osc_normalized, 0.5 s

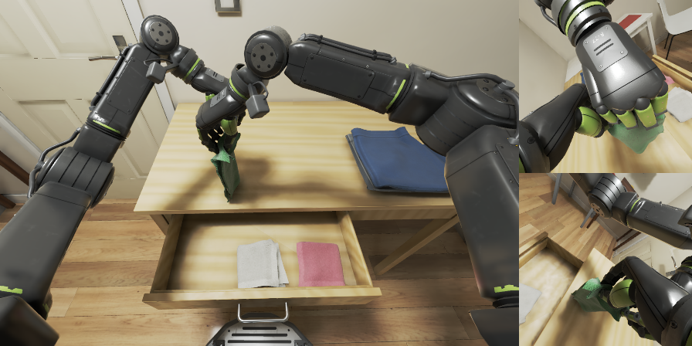R 461 86 1020, 7 -2 -100, 0 100 -2, 3, tips 14 39 124, 19 58 124, 4 56 126, -13 51 121, -28 53 109. L 537 70 1023, -7 -11 -99, 0 99 -11, 0, tips 15 -34 125, 22 -50 126, 3 -47 126, -12 -46 122, -27 -49 110. Base. Head 0 49. Camera 103 1 1346, 66 0 -75, 0 -100 0

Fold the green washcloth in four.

[-0.388, 0.001, 0.081, -0.109, -0.003, 0.026, 1.00, 0.000, 0.000, 0.000, 0.000, 0.000, 0.000, 0.000, 0.000, 0.000, 0.000, 0.000, 0.000, 0.000, 0.000, 0.000, -0.387, 0.012, 0.088, -0.118, -0.001, 0.025, 1.00, 0.000, 0.000, 0.000, 0.000, 0.000, 0.000, 0.000, 0.000, 0.000, 0.000, 0.000, 0.000, 0.000, 0.000, 0.000, 0.000, 0.000, 0.000, 0.000, 0.000]
